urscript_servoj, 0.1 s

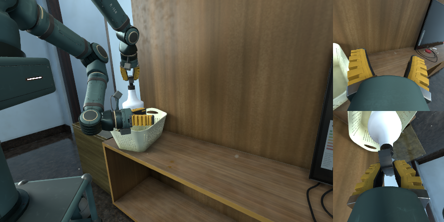R joints -58 88 -3 57 23 33 121, 370 472 342, -9 49 -87, -99 -16 2, 18. L joints 65 93 19 118 -48 -100 -55, 443 258 213, 96 28 -5, 28 -96 0, 76. Torso joints 32. Camera 462 -367 411, 8 96 -28, 99 -10 -6
servoj([-1.0051, 1.5300, -0.0443, 0.9875, 0.3974, 0.5725, 2.1035]) # right
rq_move(201) # right
servoj([1.1335, 1.6247, 0.3272, 2.0637, -0.8432, -1.7395, -0.9594]) # left
rq_move(33) # left
set_torso([0.032])

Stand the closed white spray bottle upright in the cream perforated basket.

servoj([-0.9842, 1.6106, -0.0319, 0.9389, 0.4013, 0.5372, 2.0735]) # right
rq_move(235) # right
rq_move(35) # left
